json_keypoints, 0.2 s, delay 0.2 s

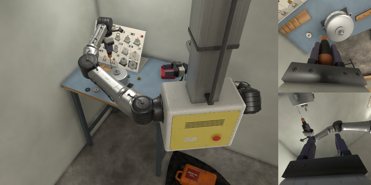R 452 63 1008, -3 100 0, -100 -3 0, 56. L 632 398 1074, 0 0 -100, -94 -34 0, 29. Base. Camera -668 272 1922, 72 -3 -69, -8 -100 -4
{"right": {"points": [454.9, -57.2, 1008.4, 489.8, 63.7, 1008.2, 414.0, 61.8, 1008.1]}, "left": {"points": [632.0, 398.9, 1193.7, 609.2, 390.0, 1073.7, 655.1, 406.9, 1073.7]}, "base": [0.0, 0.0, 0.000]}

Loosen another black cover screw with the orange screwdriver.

{"right": {"points": [454.8, -57.2, 1008.2, 489.7, 63.7, 1008.1, 413.9, 61.8, 1008.0]}, "left": {"points": [628.6, 400.1, 1194.6, 611.1, 412.3, 1074.6, 645.9, 387.0, 1074.7]}, "base": [-0.1, 0.0, 0.000]}
